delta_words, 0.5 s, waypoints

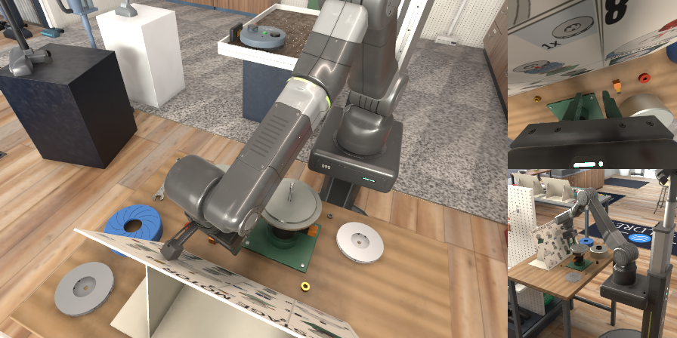R -36 531 331, 15 97 19, -80 1 60, 38. Base. Camera 614, 3 69 72, 100 -4 0

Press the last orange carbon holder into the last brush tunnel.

R left 47 down 13 away 32 tipaway 6 ccw 14 tipright 3
